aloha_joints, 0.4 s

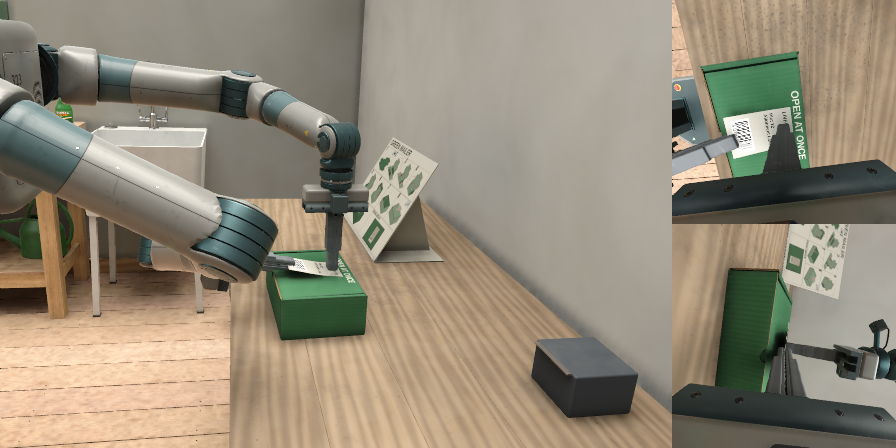R joints 67 13 -120 119 -21 -102 23, 578 36 106, 96 20 -22, 22 0 97, 0. L joints 85 15 -98 78 -93 80 -25, 672 41 102, -1 0 -100, 100 3 -1, 0. Torso joints 745. Base. Camera 440 -1060 542, 20 93 -30, 98 -20 5
[1.491, 0.268, -1.706, 1.363, -1.615, 1.403, -0.436, 0.00, 1.175, 0.220, -2.099, 2.079, -0.365, -1.782, 0.395, 0.00, 0.745, 0.000, 0.000, 0.000]

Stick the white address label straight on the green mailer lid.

[1.473, 0.266, -1.713, 1.353, -1.629, 1.386, -0.442, 0.00, 1.176, 0.220, -2.097, 2.076, -0.361, -1.778, 0.395, 0.10, 0.744, 0.000, 0.000, 0.000]
